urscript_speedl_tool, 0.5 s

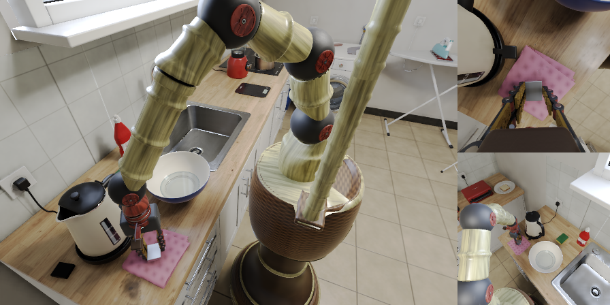R -230 685 356, 0 100 0, 97 0 25, 39. Camera 1645, 0 65 76, 100 0 0

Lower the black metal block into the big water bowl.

speedl(in_tool([0.000, 0.000, -0.001, 0.00, 0.00, 0.00]), a=5)
rq_move(135)
